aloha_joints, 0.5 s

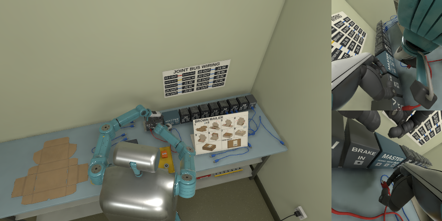R joints 62 2 -67 65 14 -88 83, 590 -48 53, 0 0 -100, 88 -47 0, 3, tips 18 34 107, 18 58 108, 6 45 63. L joints 87 17 -87 61 89 -50 -9, 618 37 155, 0 0 -100, -62 78 0, 14, tips 17 -27 106, 17 -68 108, 6 -44 74. Torso joints 353. Base. Camera -323 -247 1492, 62 14 -78, 15 -99 -5
[1.520, 0.298, -1.525, 1.073, 1.546, -0.871, -0.160, 0.15, 0.017, -0.027, 0.106, 0.017, -0.068, 0.108, 0.006, -0.044, 0.074, 1.077, 0.040, -1.167, 1.129, 0.249, -1.532, 1.444, 0.03, 0.018, 0.034, 0.107, 0.018, 0.058, 0.108, 0.006, 0.045, 0.063, 0.353, 0.000, 0.000, 0.000]

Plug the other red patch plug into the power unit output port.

[1.519, 0.298, -1.524, 1.072, 1.547, -0.870, -0.163, 0.15, 0.018, -0.026, 0.106, 0.017, -0.068, 0.108, 0.006, -0.043, 0.075, 1.072, 0.014, -1.172, 1.076, 0.238, -1.503, 1.450, 0.00, 0.018, 0.039, 0.105, 0.019, 0.053, 0.105, 0.006, 0.045, 0.063, 0.353, 0.000, 0.000, 0.000]
